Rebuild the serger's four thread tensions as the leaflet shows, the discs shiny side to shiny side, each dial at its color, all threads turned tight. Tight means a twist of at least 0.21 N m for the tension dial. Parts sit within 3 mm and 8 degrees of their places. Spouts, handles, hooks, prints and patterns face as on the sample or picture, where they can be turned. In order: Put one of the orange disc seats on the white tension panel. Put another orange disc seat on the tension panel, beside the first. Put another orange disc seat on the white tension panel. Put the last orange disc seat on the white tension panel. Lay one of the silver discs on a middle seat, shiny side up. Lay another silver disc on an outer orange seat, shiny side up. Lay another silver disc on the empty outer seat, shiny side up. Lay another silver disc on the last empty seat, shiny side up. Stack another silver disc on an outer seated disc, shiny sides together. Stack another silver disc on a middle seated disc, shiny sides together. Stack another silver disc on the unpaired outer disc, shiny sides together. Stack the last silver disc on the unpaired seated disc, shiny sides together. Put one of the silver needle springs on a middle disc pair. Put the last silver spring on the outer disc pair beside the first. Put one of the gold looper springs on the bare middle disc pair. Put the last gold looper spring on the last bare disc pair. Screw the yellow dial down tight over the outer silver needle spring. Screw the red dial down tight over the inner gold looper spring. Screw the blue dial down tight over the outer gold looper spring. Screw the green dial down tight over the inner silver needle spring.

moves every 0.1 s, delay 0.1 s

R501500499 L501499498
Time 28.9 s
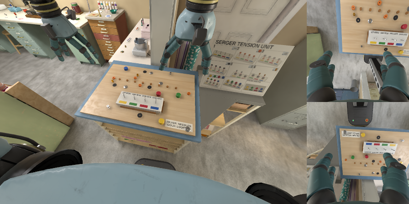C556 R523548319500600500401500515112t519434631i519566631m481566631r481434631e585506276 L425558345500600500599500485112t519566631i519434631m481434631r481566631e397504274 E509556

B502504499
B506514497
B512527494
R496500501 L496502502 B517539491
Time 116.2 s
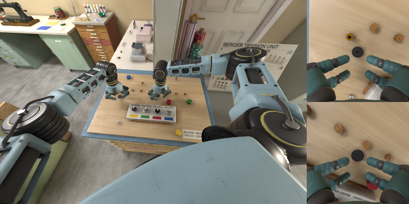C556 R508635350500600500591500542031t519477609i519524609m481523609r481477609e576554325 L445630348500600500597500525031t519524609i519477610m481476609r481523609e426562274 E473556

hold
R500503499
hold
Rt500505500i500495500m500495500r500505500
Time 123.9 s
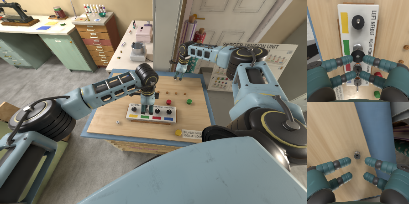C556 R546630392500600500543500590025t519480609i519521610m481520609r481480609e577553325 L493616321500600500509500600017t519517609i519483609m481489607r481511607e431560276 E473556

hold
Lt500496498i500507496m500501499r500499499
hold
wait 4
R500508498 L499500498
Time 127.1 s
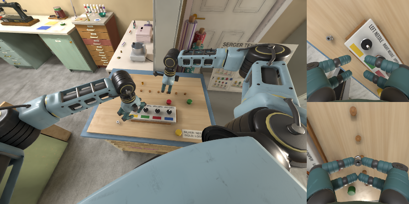C556 R518622354500600501525499597010t519488609i519513609m481508606r481492606e585548321 L470618311500600501582500557024t519520609i519480609m481480609r481520609e407559267 E473556

R462487448499493501500e482495509 L457517480500540500500
R462487449499493500500e479493511 L457518480500540500500
R462487449499493500500e475493512 L459520481499538500500
R463489449499493500500e469495513 L467520485499532501500
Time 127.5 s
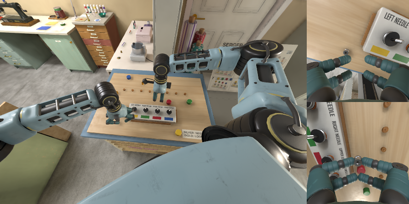C556 R504618336500600501517499599009t519488609i519513609m481508606r481492606e579546325 L455625304501600501599499513024t519520609i519480609m481480609r481520609e396559257 E473556

R466491452499493500500 L477519489500524501500
R473498462499495500500 L488512494500514500500
R482505474
R490506486
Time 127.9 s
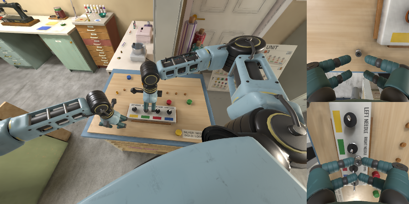C556 R494617322501600500510500599009t519488609i519513609m481508606r481492606e569547329 L449631302501600500600499490024t519520609i519480609m481480609r481520609e392561253 E473556

R496503493500499501500
hold
hold
hold
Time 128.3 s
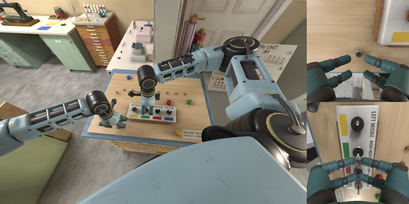C556 R493618321500600501510500600009t519488609i519513609m481508606r481492606e568547329 L449631302500600500600500491024t519520609i519480609m481480609r481520609e392561253 E473556

hold
hold
L501500499
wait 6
R501501499 L501509499
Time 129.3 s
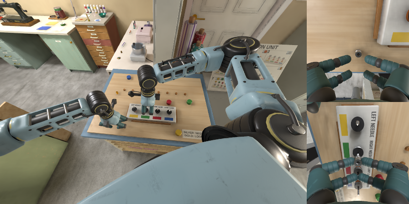C556 R493618321500600500510500600009t519488609i519513609m481508606r481492606e568547329 L450631302500600500600500491024t519520609i519480609m481480609r481520609e392561253 E473556

R501502499 L501517499
R501504499 L501519499
R500506500 L500514499t500495500i500505500m500505501r500495501
R500508499 L500508499
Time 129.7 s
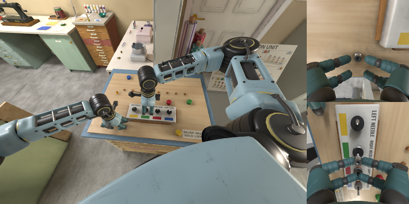C556 R493620321500600500510500600009t519488609i519513609m481508606r481492606e568548329 L450637302500600500600500491020t519518609i519482609m481482609r481518609e393563253 E473556

R500511499 Lt500495500i500505500m500505500r500495500
R500513499 Lt500495500i500505500m500505500r500495500
R500515499 Lt500499499i500501499m500501499r500499499
R500512499 Lt500497498i500505497m500505497r500495497
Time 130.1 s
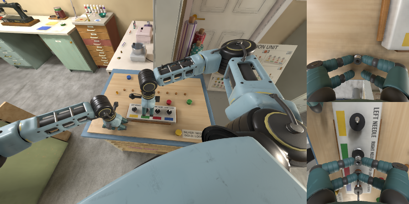C556 R493624321500600500510500600009t519488609i519513609m481508606r481492606e567550329 L450638302500600500600500491012t519514609i519485609m481487609r481513609e393564253 E473556

R500509499t500502498i500496498 Lt500494495i500511493m500510493r500490493
Rt500501499i500499499 Lt500492494i500513490m500512491r500488491
R500500499t500499500i500501500m500501500r500499500 Li500511492m500508494r500492494
Rt500497500i500503500m500503500r500497500 Lt500493496i500511493m500504498r500496498
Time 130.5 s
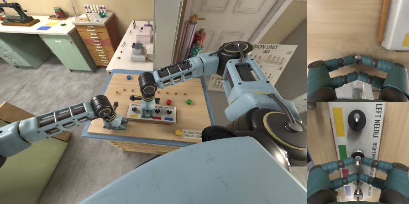C556 R493626321500600500510500600011t519487609i519514609m481508606r481492606e567551329 L450638302500600500600500491008t519512607i519488608m481494604r481506603e393564253 E473556

R501497499t500495500i500505500m500506500r500494500 Lt500494497i500510494m500503499r500497499
R501489499t500492500i500508500m500510502r500491502 L500496499i500509495m500502500r500498500
R500478500t500495500i500504500m500509502r500492502 L500490499500501500500t500494497i500508495
R499463506t500498500r500494502e502483499 L501481499500503500500t500495498m500501500r500499500e498496500
